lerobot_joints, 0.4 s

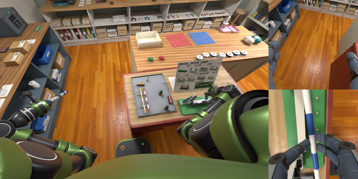R joints 62 13 98 28 -87 115, 351 -654 155, -7 -17 -98, -99 -7 9, 7, tips 0 -13 145, 12 11 147, -12 12 147. L joints 56 -1 145 76 -112 76, 419 399 409, 81 14 -58, 17 -98 0, 126, tips 0 75 145, 12 -74 147, -12 -74 147. Torso joints 774. Base. Camera 99 -12 904, 51 -8 -86, -16 -99 0
{"right_j1.pos": 61.7, "right_j2.pos": 12.7, "right_j3.pos": 97.5, "right_j4.pos": 28.2, "right_j5.pos": -86.9, "right_j6.pos": 114.9, "right_grip.pos": 6, "right_thumb_x.pos": 0.0, "right_thumb_y.pos": -12.9, "right_thumb_z.pos": 145.2, "right_index_x.pos": 11.5, "right_index_y.pos": 11.1, "right_index_z.pos": 146.9, "right_middle_x.pos": -11.5, "right_middle_y.pos": 11.6, "right_middle_z.pos": 146.5, "left_j1.pos": 56.1, "left_j2.pos": -1.0, "left_j3.pos": 145.5, "left_j4.pos": 75.6, "left_j5.pos": -112.0, "left_j6.pos": 75.6, "left_grip.pos": 100, "left_thumb_x.pos": 0.0, "left_thumb_y.pos": 75.2, "left_thumb_z.pos": 145.4, "left_index_x.pos": 11.5, "left_index_y.pos": -74.1, "left_index_z.pos": 146.5, "left_middle_x.pos": -11.5, "left_middle_y.pos": -74.1, "left_middle_z.pos": 146.5, "t1.pos": 773.8, "forward.pos": 0.0, "left.pos": 0.0, "turn_left.pos": 0.0}

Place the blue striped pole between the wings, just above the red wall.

{"right_j1.pos": 61.5, "right_j2.pos": 17.3, "right_j3.pos": 85.2, "right_j4.pos": 26.1, "right_j5.pos": -77.0, "right_j6.pos": 116.5, "right_grip.pos": 0, "right_thumb_x.pos": 0.0, "right_thumb_y.pos": -4.5, "right_thumb_z.pos": 142.3, "right_index_x.pos": 11.5, "right_index_y.pos": 3.5, "right_index_z.pos": 143.8, "right_middle_x.pos": -11.5, "right_middle_y.pos": 6.7, "right_middle_z.pos": 145.2, "left_j1.pos": 56.2, "left_j2.pos": -1.0, "left_j3.pos": 145.5, "left_j4.pos": 75.6, "left_j5.pos": -112.0, "left_j6.pos": 75.6, "left_grip.pos": 100, "left_thumb_x.pos": 0.0, "left_thumb_y.pos": 75.2, "left_thumb_z.pos": 145.4, "left_index_x.pos": 11.5, "left_index_y.pos": -74.1, "left_index_z.pos": 146.5, "left_middle_x.pos": -11.5, "left_middle_y.pos": -74.1, "left_middle_z.pos": 146.5, "t1.pos": 773.8, "forward.pos": 0.0, "left.pos": 0.0, "turn_left.pos": 0.0}
